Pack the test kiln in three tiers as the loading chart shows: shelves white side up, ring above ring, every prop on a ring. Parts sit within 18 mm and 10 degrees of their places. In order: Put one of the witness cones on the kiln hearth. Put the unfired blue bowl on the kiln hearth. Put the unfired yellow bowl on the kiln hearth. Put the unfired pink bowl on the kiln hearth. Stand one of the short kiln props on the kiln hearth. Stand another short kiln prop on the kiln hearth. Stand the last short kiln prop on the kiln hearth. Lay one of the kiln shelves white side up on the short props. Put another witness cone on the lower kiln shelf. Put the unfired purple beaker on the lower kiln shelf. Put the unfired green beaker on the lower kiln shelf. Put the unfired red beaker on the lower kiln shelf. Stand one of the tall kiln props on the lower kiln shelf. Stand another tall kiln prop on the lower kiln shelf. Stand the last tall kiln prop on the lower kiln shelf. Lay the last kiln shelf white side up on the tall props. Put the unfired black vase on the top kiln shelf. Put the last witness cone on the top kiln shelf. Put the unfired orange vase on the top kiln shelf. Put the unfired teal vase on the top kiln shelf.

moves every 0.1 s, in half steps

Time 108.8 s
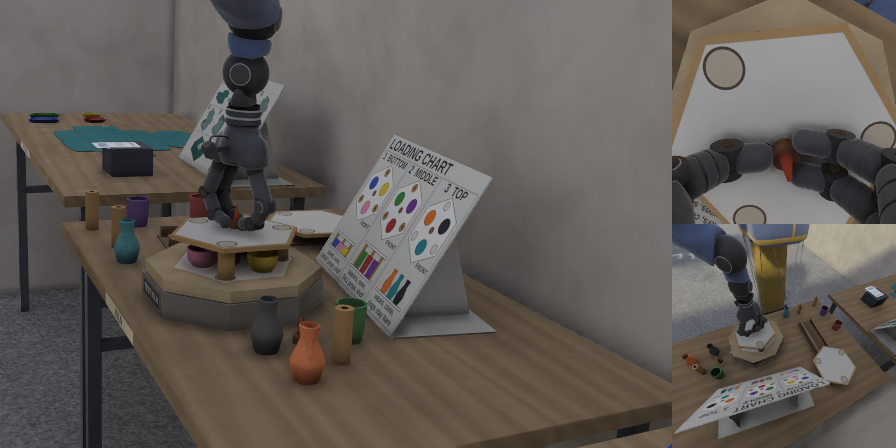C515 R466597598498600501425498567013t500480658i515516659m485515660e446463502

R497508499
R498496501
hold
hold
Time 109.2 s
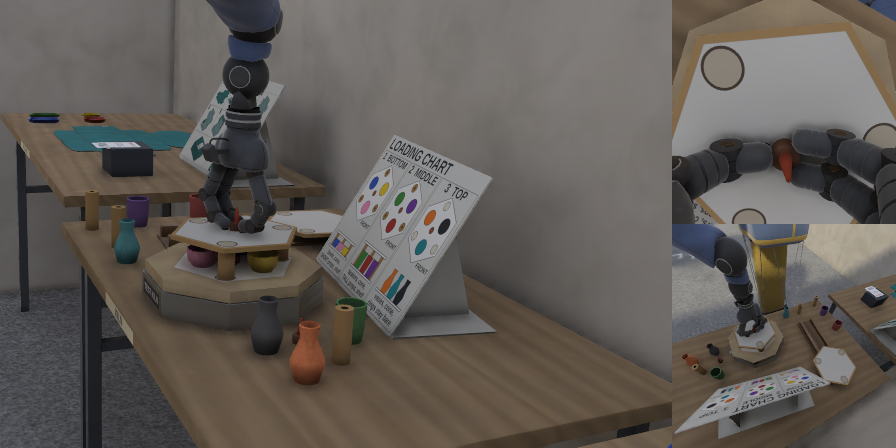C515 R466598598498600501425498566013t500480658i515516659m485515660e446465502

hold
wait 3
Rt500502500i500497499m500498499
Rt500499500i500501500m500501500
Rt500498500i500502500m500502500
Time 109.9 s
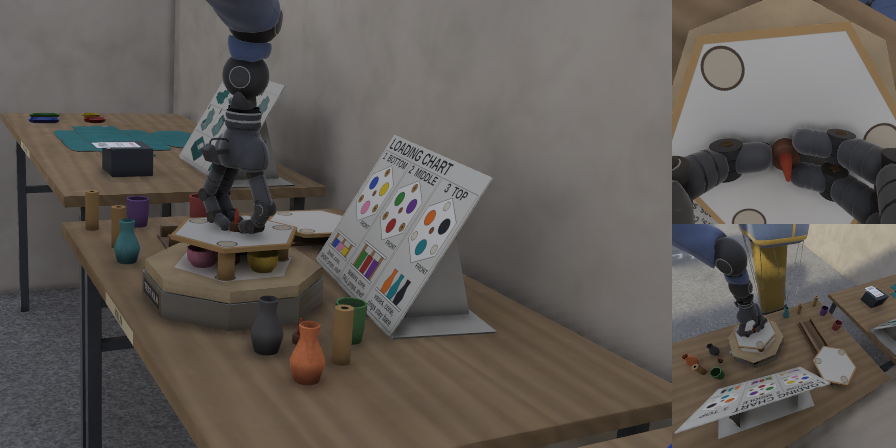C515 R466598598499600501425498567014t500479658i515516660m485516660e446465502

R498494501t500497500i500503500m500503500
R498486501t500496500i500504500m500504500
R496474502t500492500i500509500m500510500
R496460502t500491501i500511500m500512500
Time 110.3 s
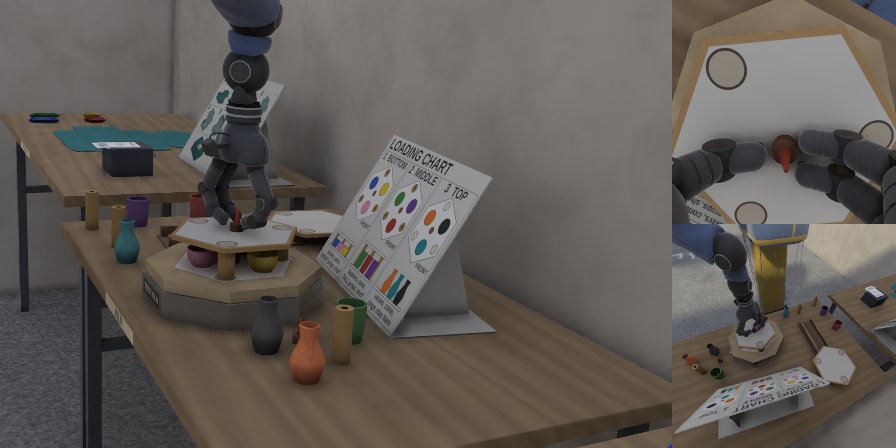C515 R466595598499600501425498567027t500473658i515523659m485523660e446464501

R498450501i500509500m500510500
R498446501
R496452502e494478492
R498468501
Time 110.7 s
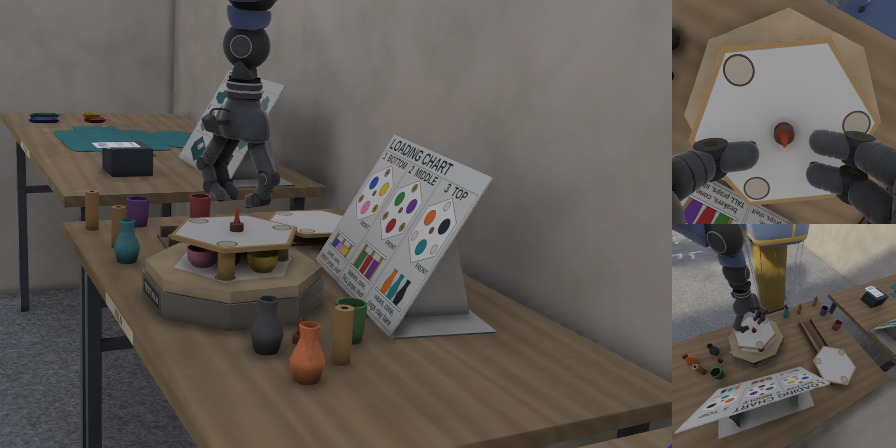C515 R466585598499600501425498567040t500468659i515530660m485530660e444460499

hold
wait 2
Rt500500499
Rt500500499i500501501
Rt500494507i500508507m500507507
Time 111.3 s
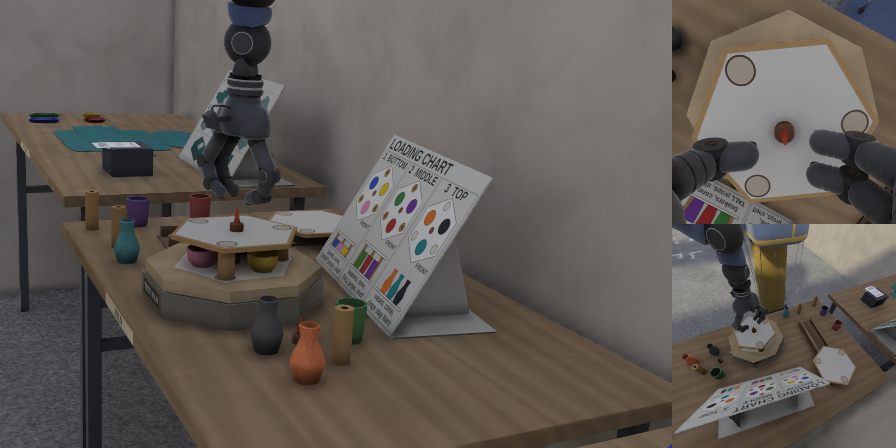C515 R466584598499600501425498567040t500468658i515530660m485530660e444459499

Rt500476518i500526517m500526517
Rt500456519i500546518m500546518
Rt500455511i500550510m500550510
Rt500465501
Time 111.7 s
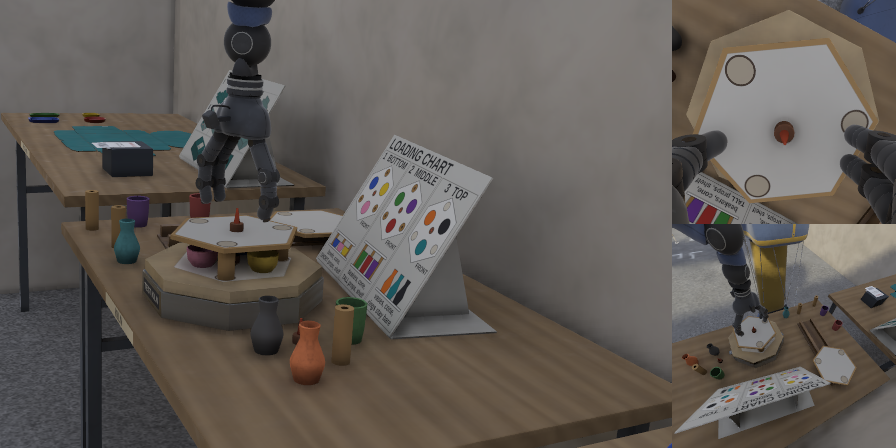C515 R466584598499600501425498567109t500435679i515566679m485566679e444459499

hold
Rt500492498i500504499m500504499
hold
R495492503t500503500i500496500m500496500
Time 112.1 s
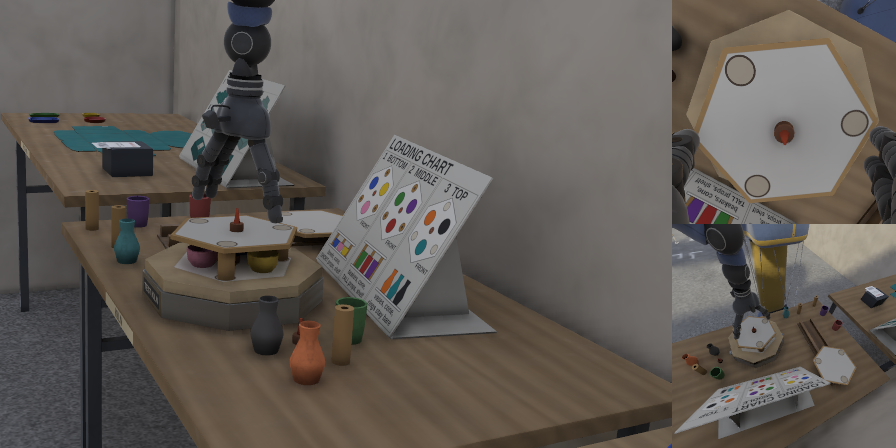C515 R466584598499600501425498567152t500409677i515590678m485590678e444459499

R492472511499500498500t500512500i500488500m500488500
R485450523498500496500i500488500
R469448549t500510499i500489499m500490499
R455458574t500507499i500489499m500490499e528478560
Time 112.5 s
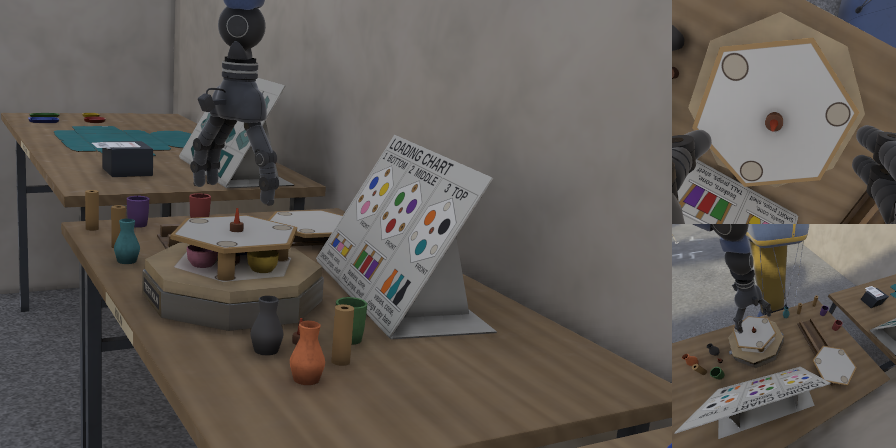C515 R464578601500600501425500567136t500420677i515578679m485578679e445456502

R442476590498496501500t500506500i500489500m500489500e537482578
R438492594498492501500t500506500i500488500m500488500e539488586
R436502595500486500500t500507500i500487500m500488500e537498591
R436504595501482502500t500508500i500488500m500488500e534502595
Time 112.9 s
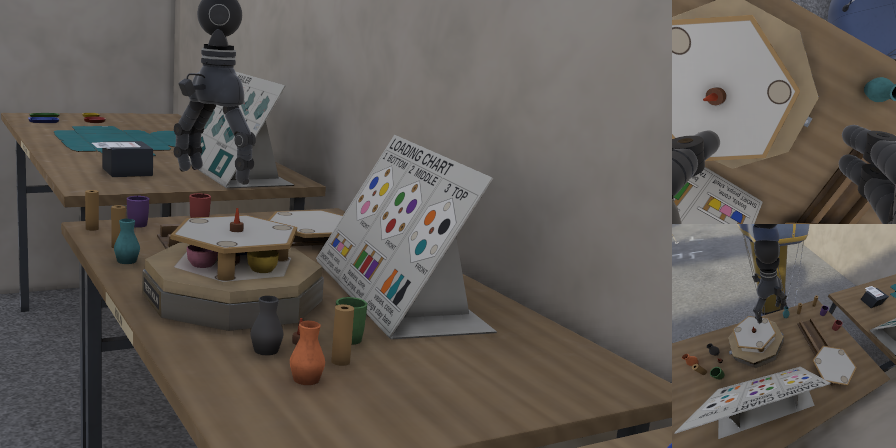C515 R451575622501600499422501562110t500429677i515561678m485563678e454452521

R434506596501480502500t500508500i500495500m500495500e532504596
R438510594503478501500t500508500i500495500m500495500e527506598
R436512595502474499500t500509500i500497500m500496500e524508606
R438512594500474500500t500505500i500499500m500499500e522510605
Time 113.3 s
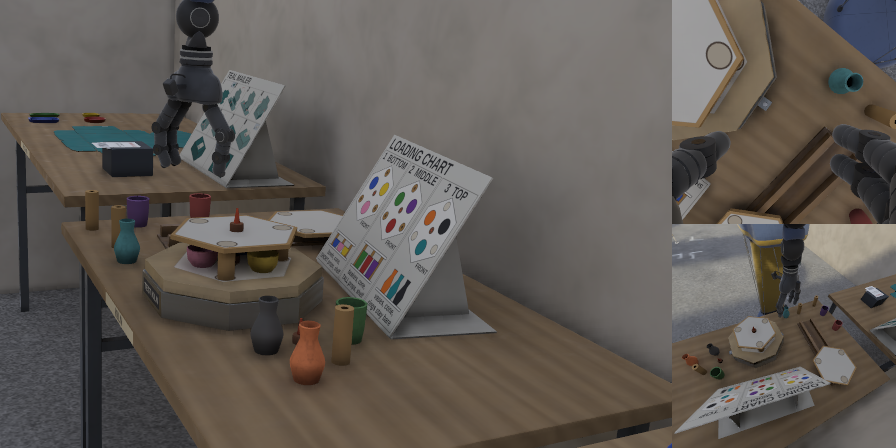C515 R438577642500600500413500549093t500439677i515554678m485555678e460452544

R439512596500474500500t500501500i500496500m500496500e517512610
R437512597503472501500t500501500i500499500m500498500e510512609
R436514595503472501500t500504500
R438514594500474500500t500501500
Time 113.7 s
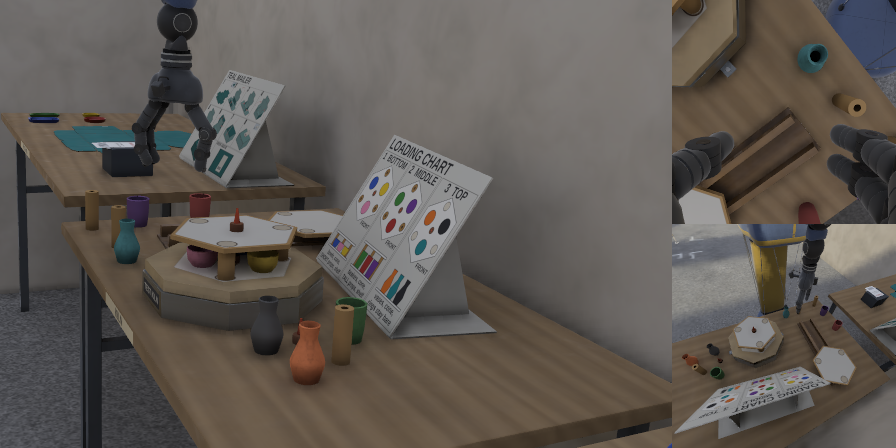C515 R425581662500600500405500530088t500442677i515552678m485553678e463454569

R439514596500474500500t500505500i500497500m500496500
R439516598502476499500t500502500i500501500m500501500e490516615
R439520596503478501500t500503500i500498500m500498500e487516607
R440520595503480501500t500500499i500502500m500502500
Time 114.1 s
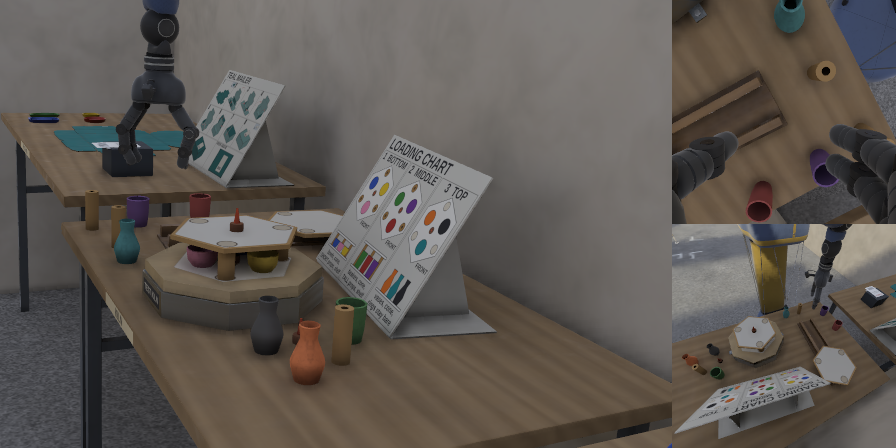C515 R413584682500600500401500513084t500446677i515552678m485552678e461457595

R440526590500482500500m500501500
R442534590500486500500
R447544582502492499500e472538595
R455552570
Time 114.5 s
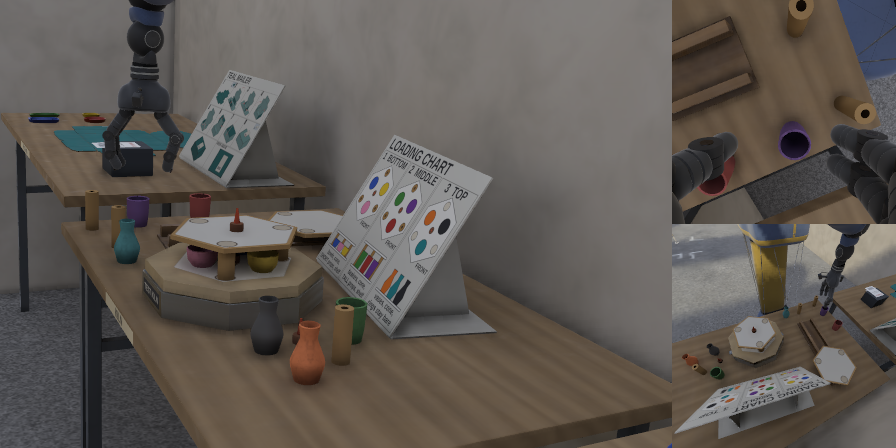C515 R401592700500600499400500503085t500445676i515553678m485553678e455464618

R471558546
R486560521
R496536506
hold
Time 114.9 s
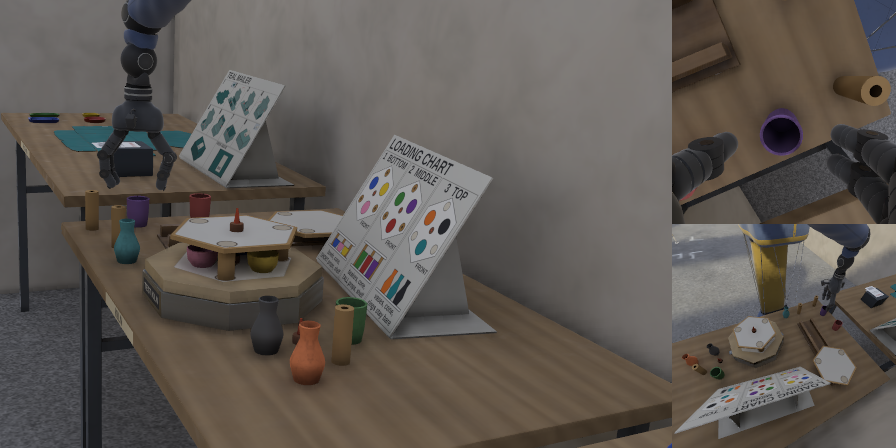C515 R397603707500600500400500503085t500445676i515553678m485553678e452473626

hold
hold
R501518502t500505500i500496500m500496500
R504538503t500513500i500488500m500488500
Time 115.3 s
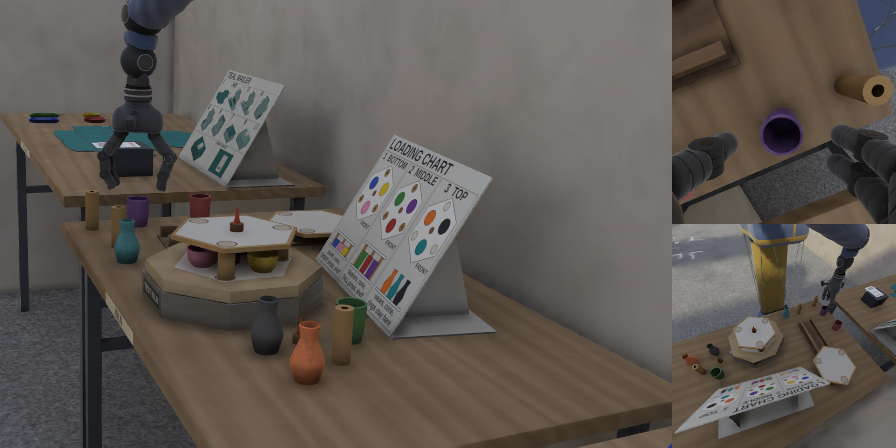C515 R397604707500600500400500503083t500446676i515552678m485552678e452474626

R504546500i500488500m500488500
R502540499t500512500i500488500m500488500
R498528501t500511500i500488500m500488500e496516506
R496516502t500511500i500488500m500488500e496508509
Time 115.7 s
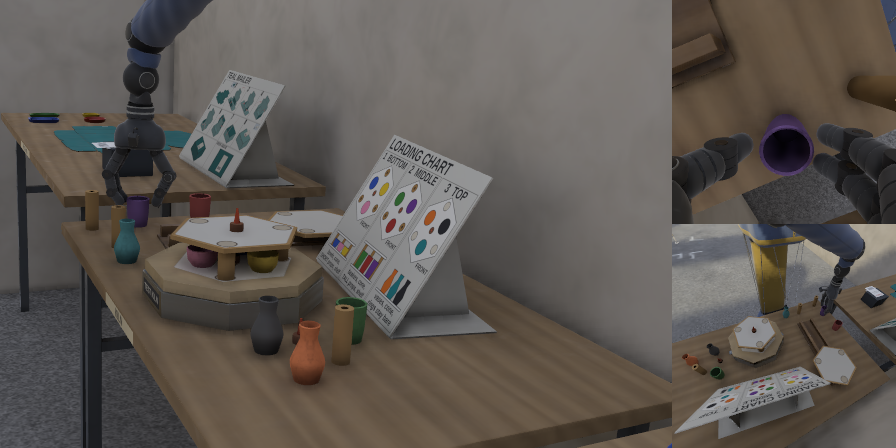C515 R398613707500600500400500503054t500462676i515538678m485538678e452479626

R496506502t500503500i500498500m500498500e500506500
R498502501t500503499i500497499m500497499
Rt500507499i500495499m500494499
R497500499t500512497i500490498m500490498
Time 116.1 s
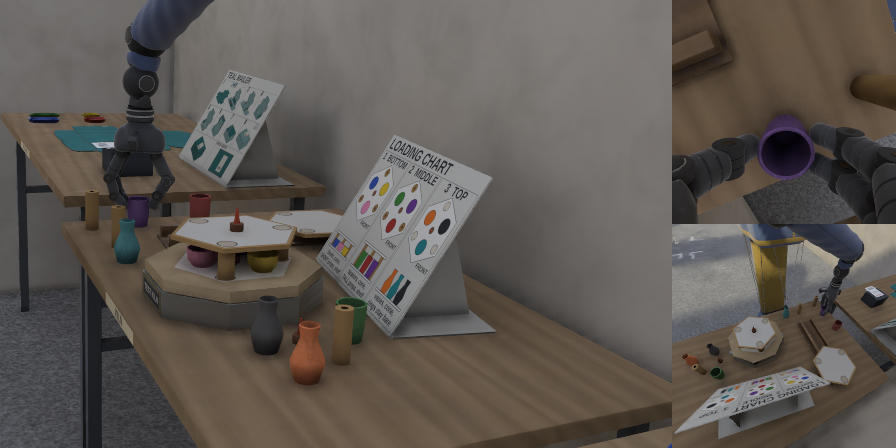C515 R399614707500600500400500503041t500468676i515531677m485532678e452480626

Rm500491498
Rt500510498i500492499m500490498
hold
hold
R498470501t500511497
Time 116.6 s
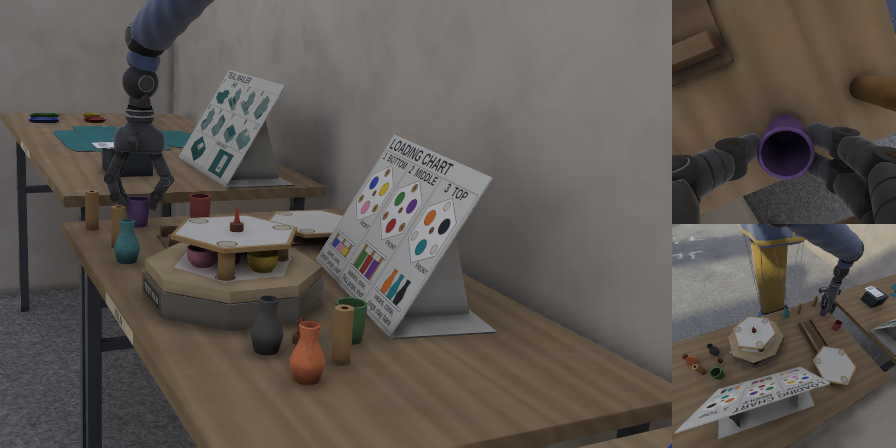C515 R398614707500600500400500503038t500469676i515529678m485530678e452480626

R502440495t500507498i500496499m500494499
R516420474499498498500t500508498
R530420449m500493498
R543430429500496500500t500509498i500494499m500492498e530442413
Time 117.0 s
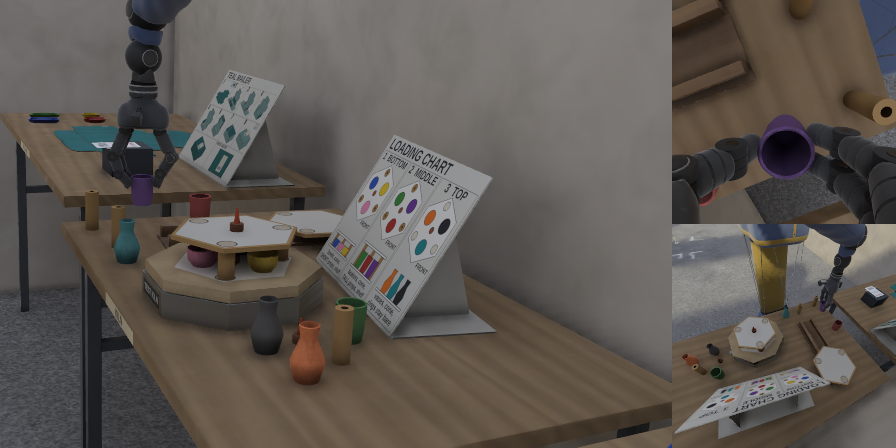C515 R403599700501600501400501502038t500469676i515529678m485530678e455470619

R552442416498494501500t500510497i500493498m500491497e529448402
R556450411498492501500t500511497e526458395
R558456410498490501500t500512497i500492498m500490498e524460387
R557462409498490501500m500490498e518464388
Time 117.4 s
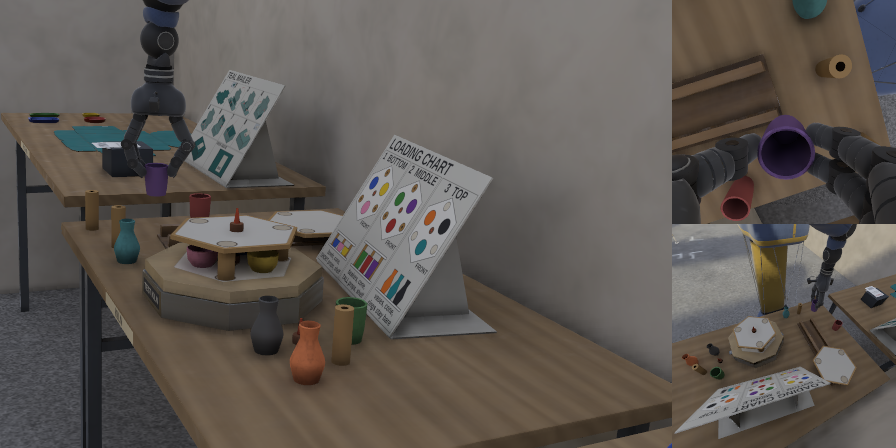C515 R415589681500600501400500495038t500470676i515529678m485530678e461460597

R559460408498490501500e513464384
R557464409498490501500e508470382
R558464410499488498500e503472382
R559466408499488498500e497476383
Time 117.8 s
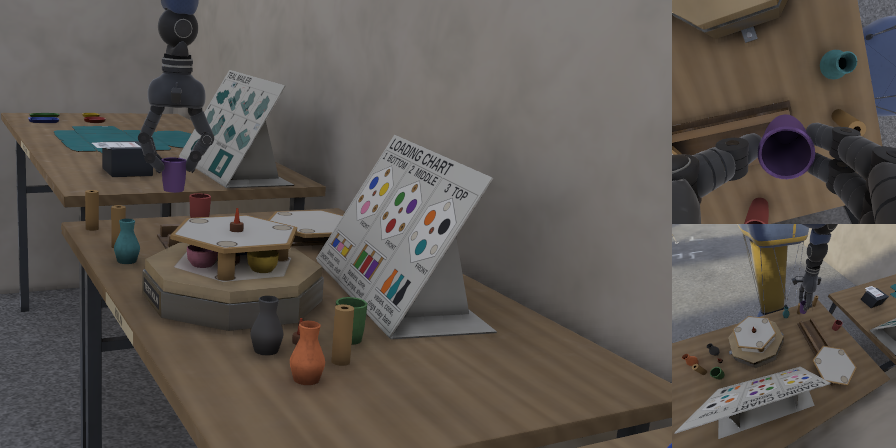C515 R428582661500600501401500487037t500470676i515529678m485530678e462453572

R561466407498488501500e492474381
R560468410498488501500e487480381
R561466411499488498500e482478384
R561468409499488498500e476484391
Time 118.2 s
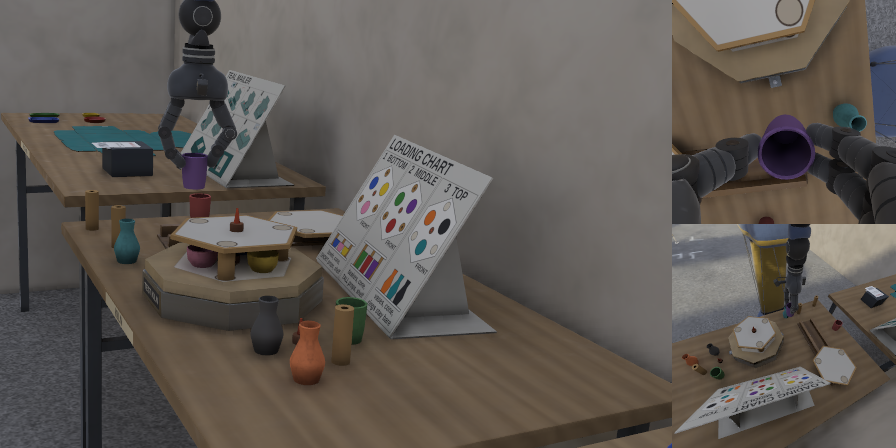C515 R440576644500600501402500480037t500470676i515529678m485530678e460447547

R560470410497488499500e475488392
R561470409498490501500e470494392
R563472408500490500500e465492395
R563476408499490498500
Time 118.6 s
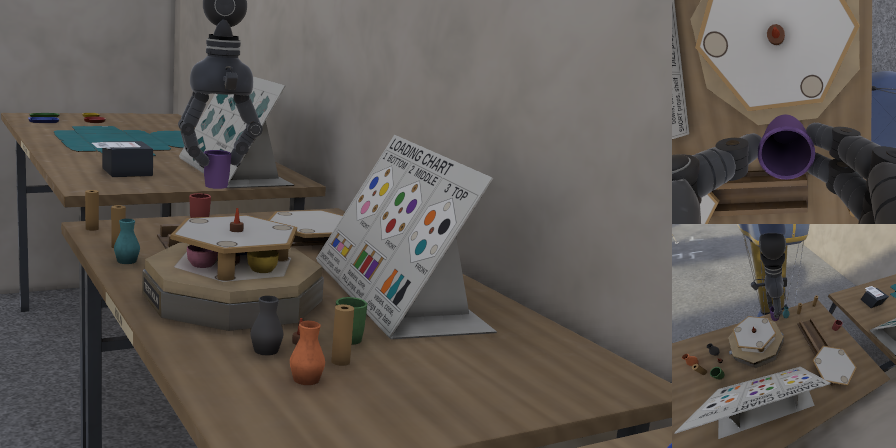C515 R455570622500600501404500471037t500470676i515529678m485530678e453444524

R564478410499490498500
R565482407497490499500e463504413
R564490410497490499500e466506428
R563504412499492498500e468512436
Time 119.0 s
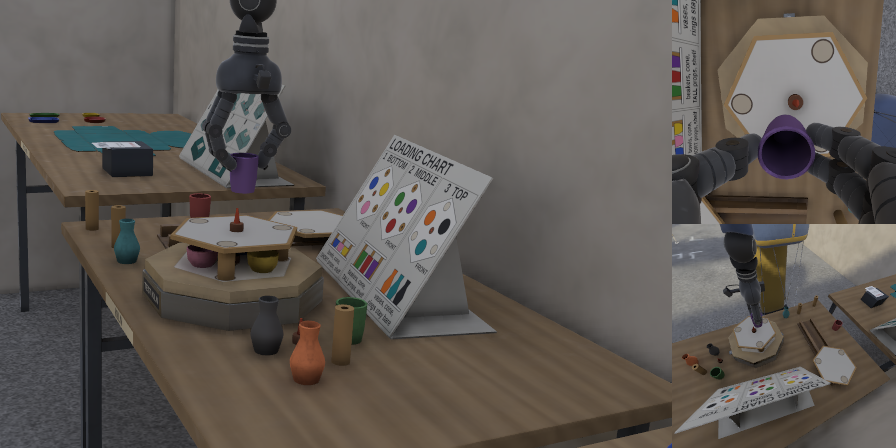C515 R469568603500600500407500464037t500470676i515529678m485530678e445445506

R561520416499494498500
R545538435499494498500
R529552459
R512554480
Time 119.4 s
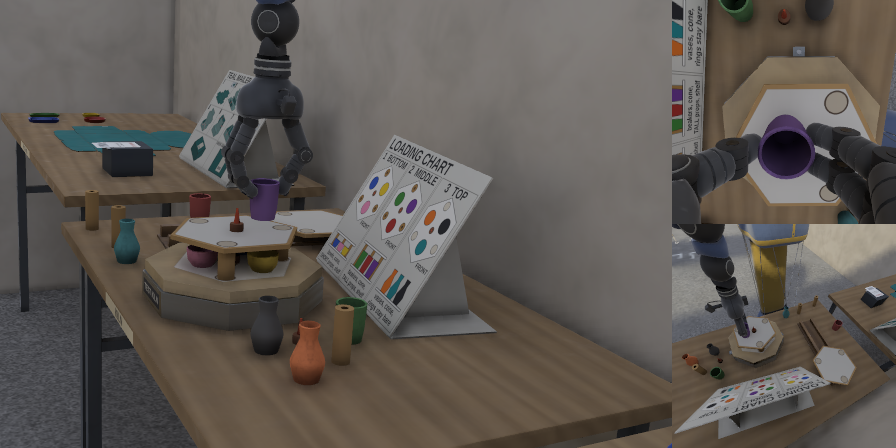C515 R479577590500600500408500460037t500470676i515529678m485530678e441450497

R503544496
R496524502
hold
Rt500508498i500495499m500492498
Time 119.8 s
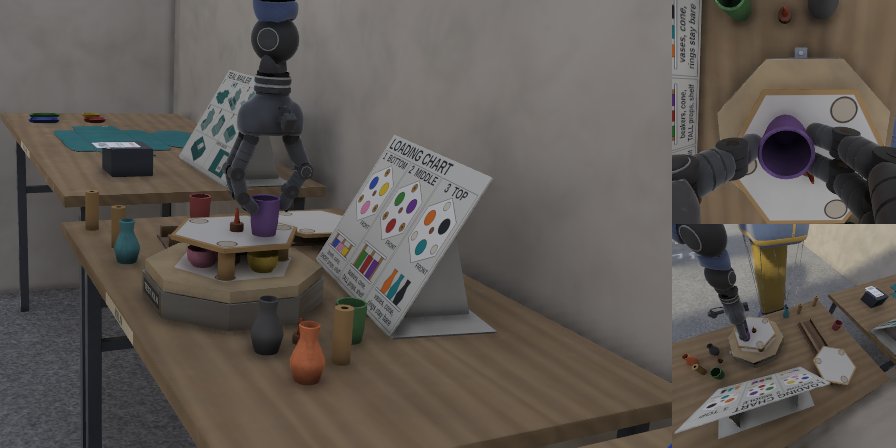C515 R479582590500600500408500461037t500470676i515529678m485530678e442453497

hold
hold
Rt500508498
R497496504
R497496504
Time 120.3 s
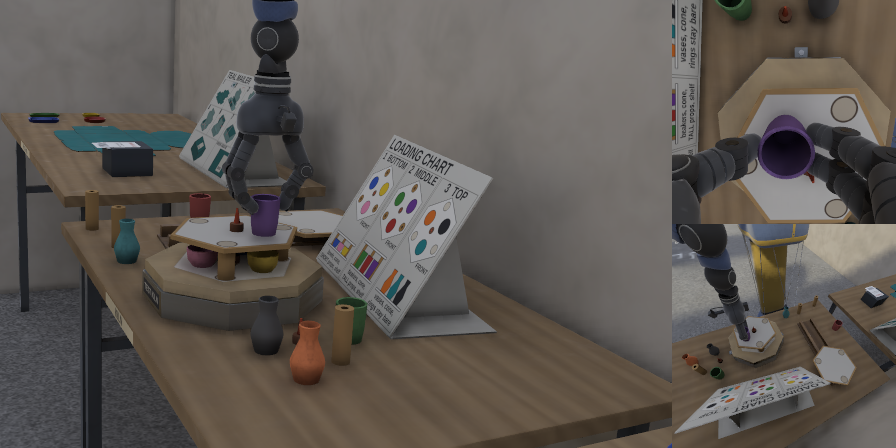C515 R479582590500600500408500461038t500469676i515529678m485530678e442453497

hold
hold
R498498501
R499502498
R499506498
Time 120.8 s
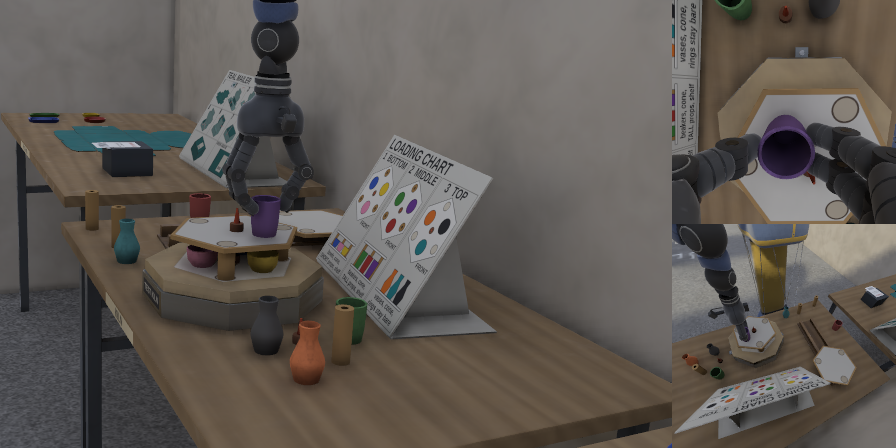C515 R479583590500600500408500461038t500469676i515529678m485530678e442453497

R499506498
R498506501
R498504501e503500505
R497496499t500509497i500494498e500504500
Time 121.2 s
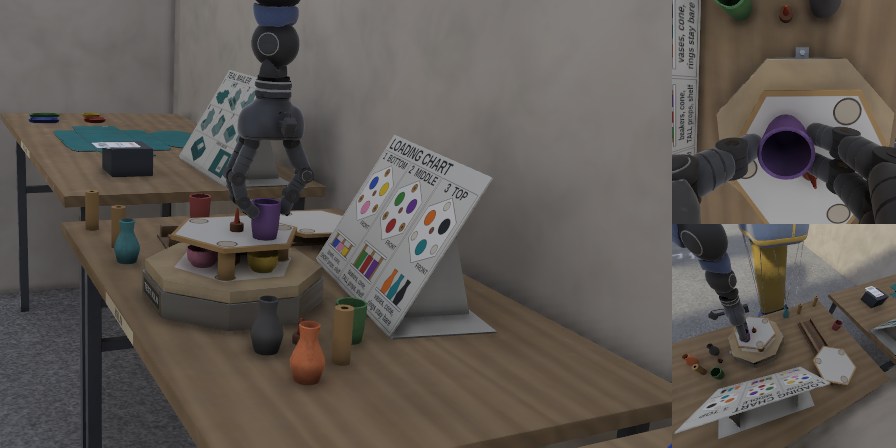C515 R479584590500600500408500461038t500469676i515529678m485530678e443454498

Ri500493498
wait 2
R496496502
hold
Rt500506499i500496499m500495499
Rt500501500i500499500m500499500
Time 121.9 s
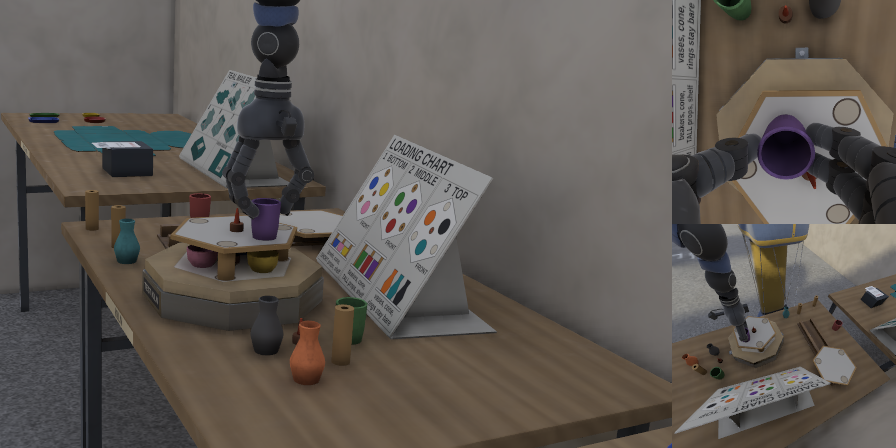C515 R479584590500600500408500461038t500469676i515529678m485530678e442454497

R496496502498500501500t500499500i500501500m500501500
Rt500498500i500502500m500502500
Rt500497500i500504500m500504500
R498496501t500495500i500506500m500505500
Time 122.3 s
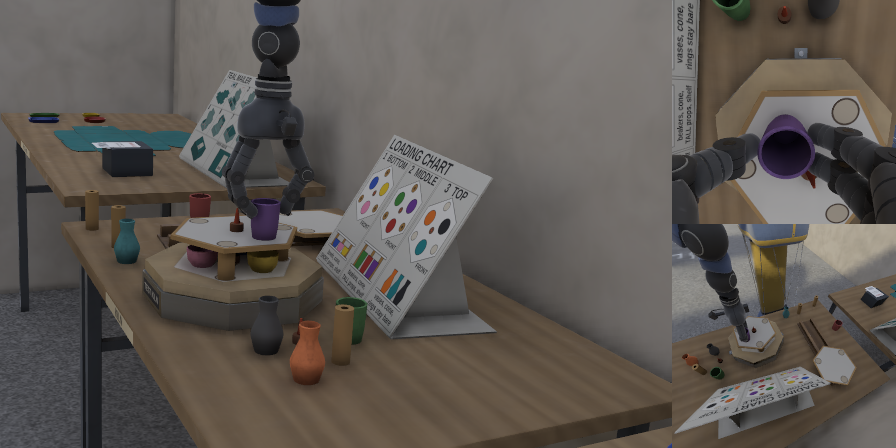C515 R479584590500600499408500461042t500467676i515531678m485532678e443454498

Rt500487500i500514500m500513500
Rt500481500i500520500m500519500
Rt500484500i500516500
hold
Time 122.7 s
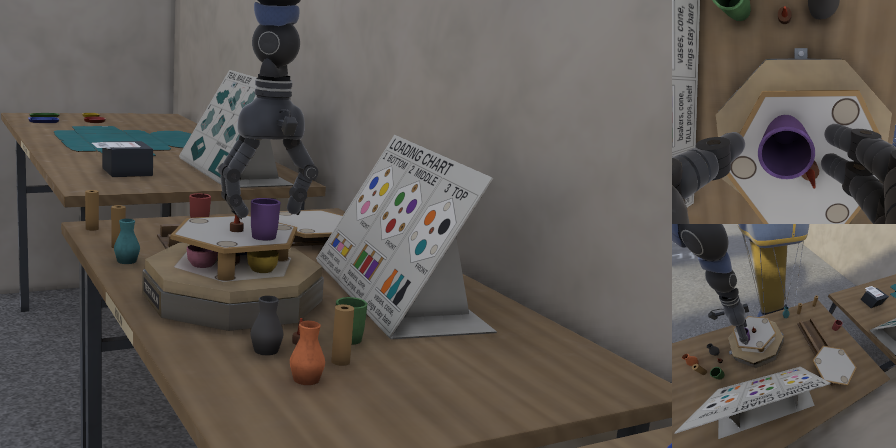C515 R479583590500600500408500461073t500452677i515547678m485547679e443454498

hold
R496472502m500501500
R496448502t500499500
R496434502
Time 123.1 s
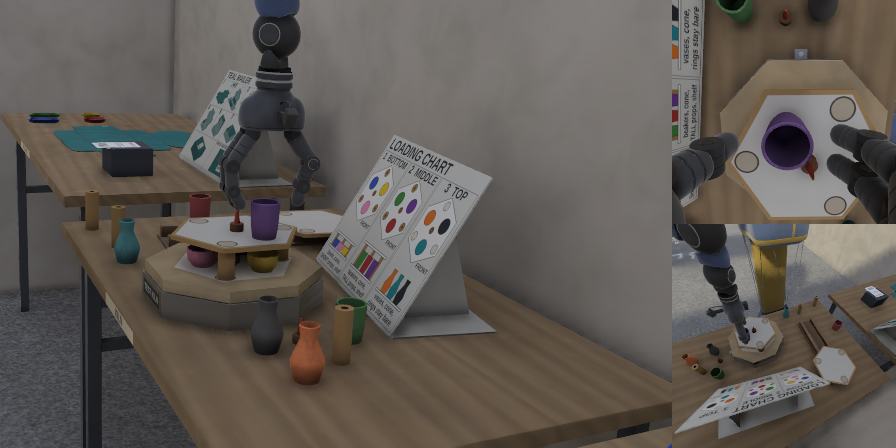C515 R479578590500600500408500461084t500446677i515552678m485553678e442452497

R496440500500500500500
R498460501
hold
R498498501
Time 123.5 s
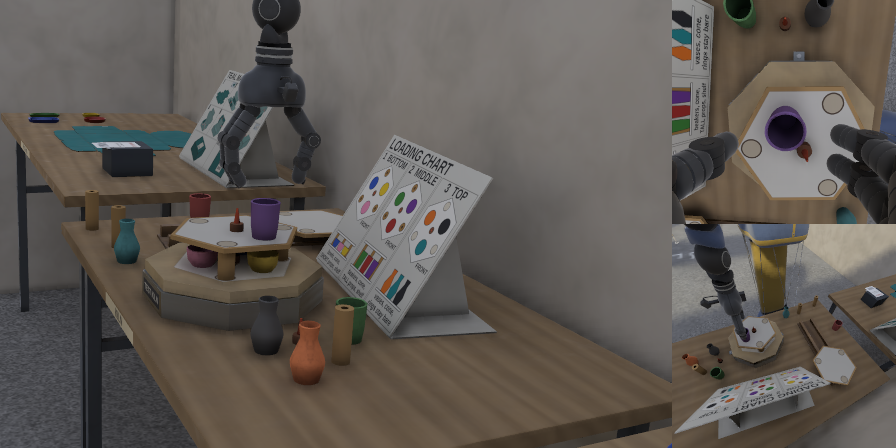C515 R479570590500600500408500461084t500446677i515553678m485553678e440450495

hold
hold
hold
R496496500
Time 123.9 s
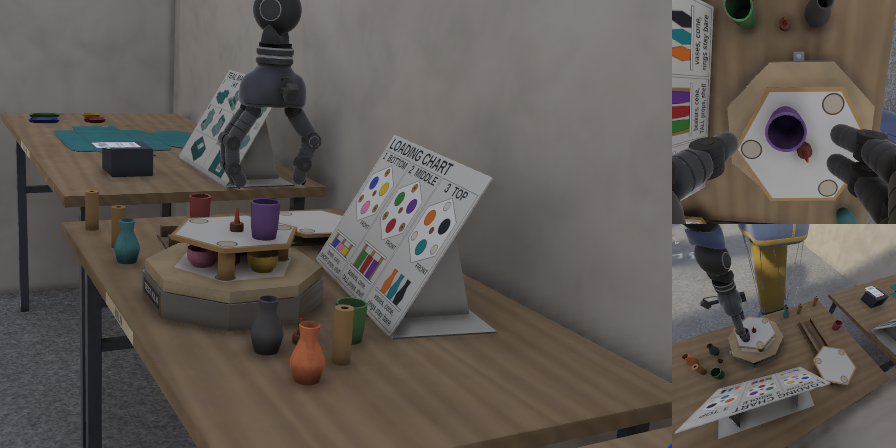C515 R479571590500600500408500461084t500446677i515553678m485553678e440450495

hold
R497496499
hold
hold
hold
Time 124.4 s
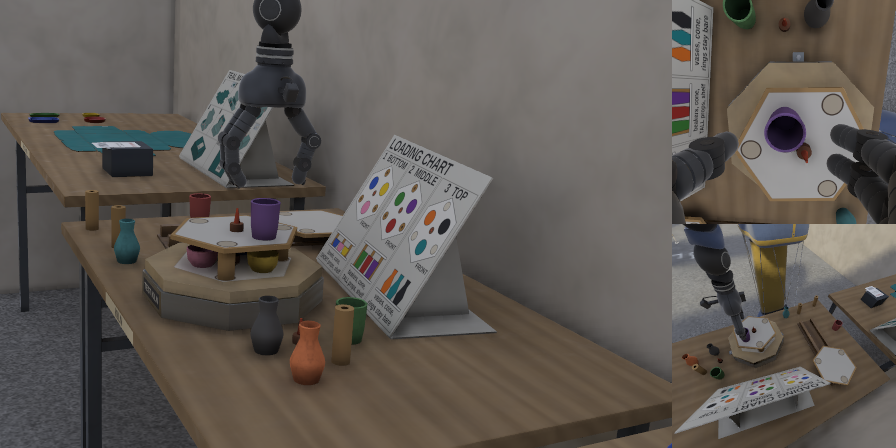C515 R479570590500600500408500461084t500446677i515553678m485553678e440450495

B500498500
B500492500
B500484500
B500475500
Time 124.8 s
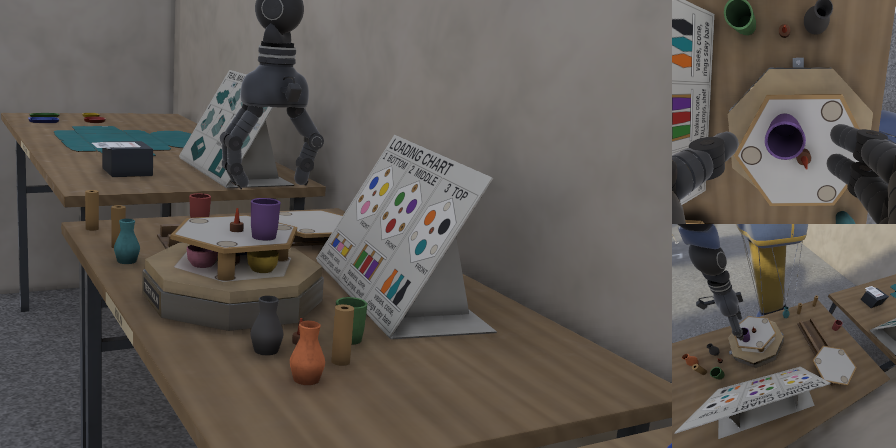C515 R480570587500600499408500461084t500446677i515553678m485553678e442450492

B500468500
B500463500
B500459500
B500457500
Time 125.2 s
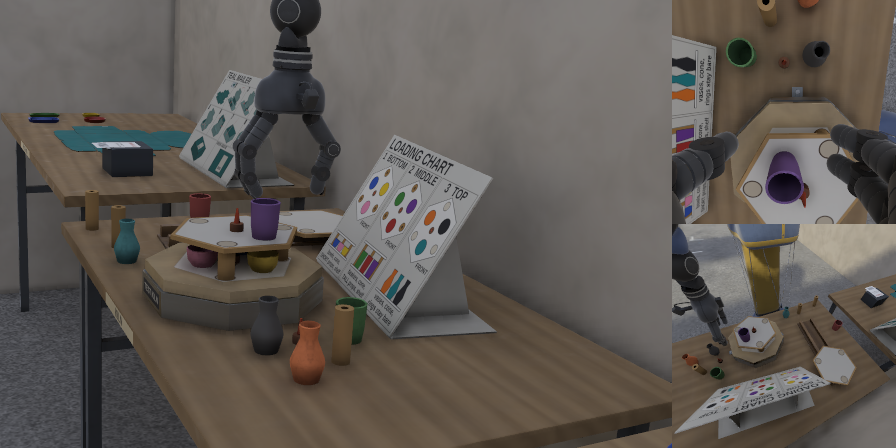C515 R487571573500600500408500461084t500446677i515553678m485553678e448450478

B500458500
B501461500
B501465500
B500471500
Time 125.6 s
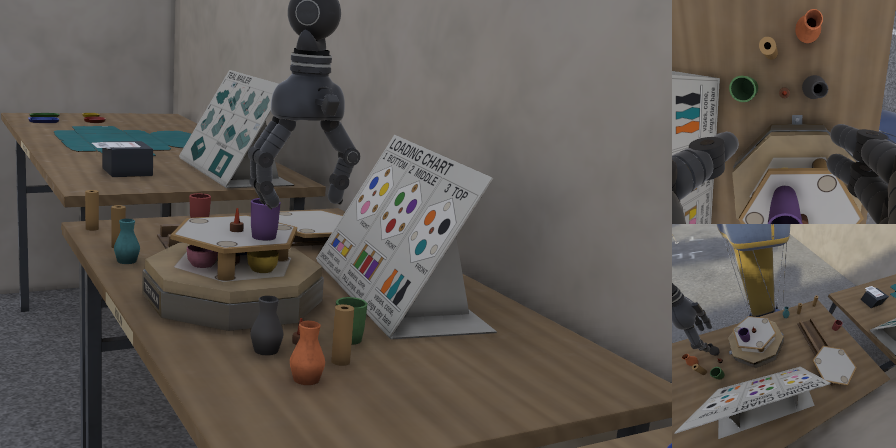C515 R495571557500600500408500461084t500446677i515553678m485553678e456449464

B500478500
B500487500
hold
hold
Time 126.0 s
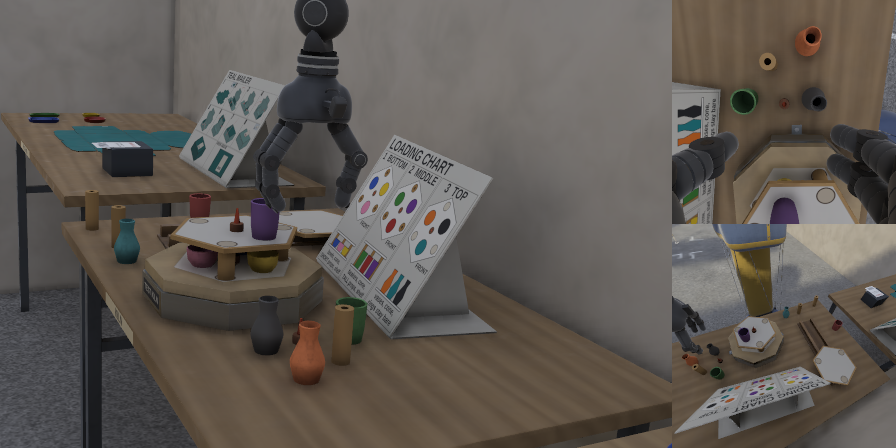C515 R497570553500600500408500461084t500446677i515553678m485553678e459449459

hold
hold
R498500496
hold
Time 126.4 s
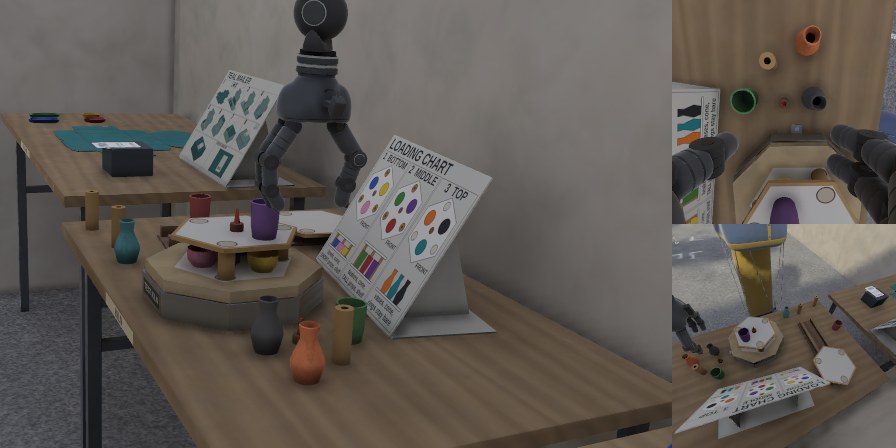C515 R497571553500600500408500461084t500446677i515553678m485553678e458450458

hold
hold
R521524507500502500500
R547556512500504500500
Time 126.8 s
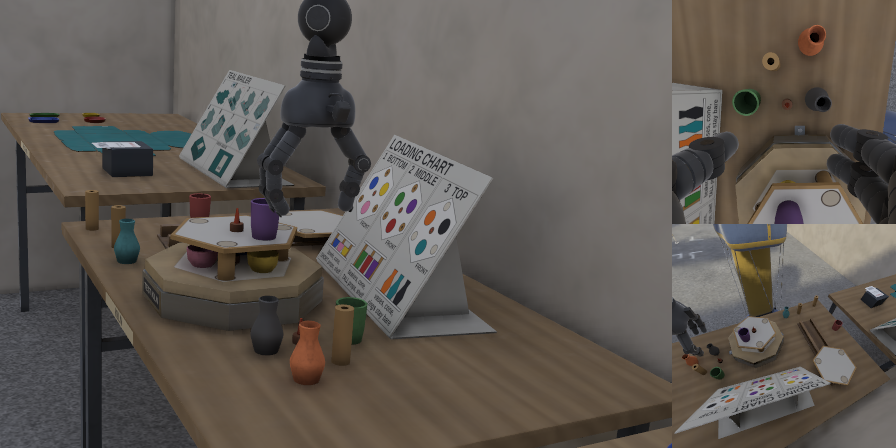C515 R498572553500600500408500461085t500446677i515553678m485553678e459450460

R561578519500508500500
R564584521499510498500e534536550
R558584518501510497500e531536554
R546582515501508497500
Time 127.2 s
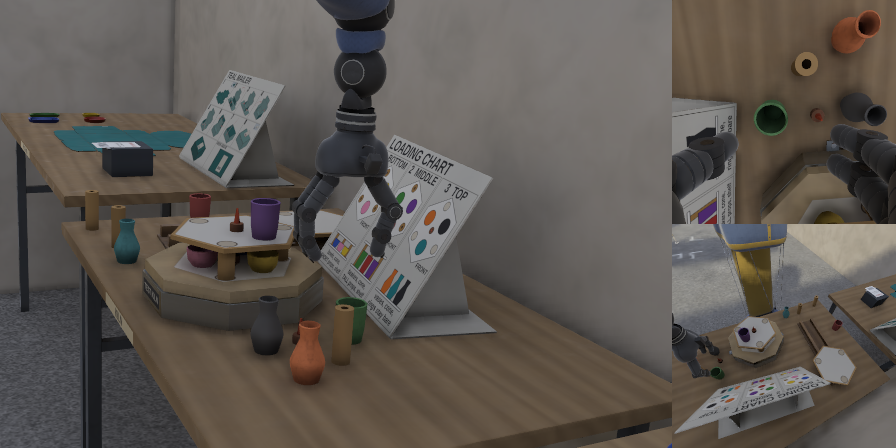C515 R512590557499600499406499467085t500446677i515553678m485553678e466457471

R528574511
R513562504
R503536501
hold
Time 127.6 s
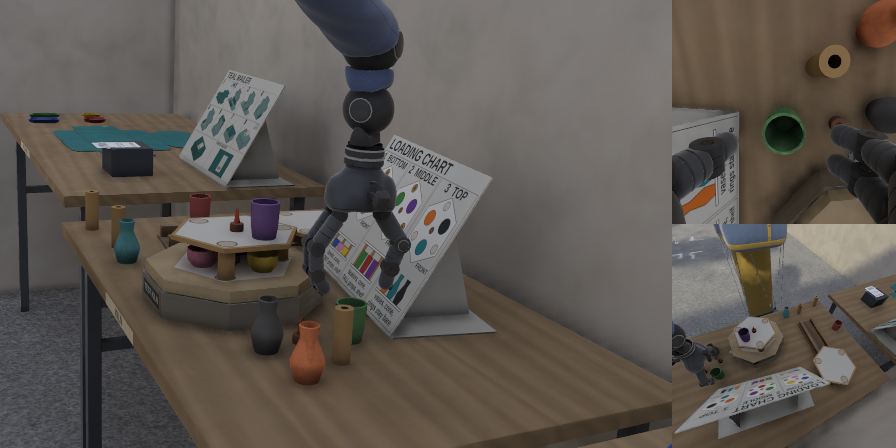C515 R516603558499600500405499469085t500446677i515553678m485553678e469464476

hold
hold
R498516501t500504500i500496500m500496500
R500536500t500512500i500488500m500488500
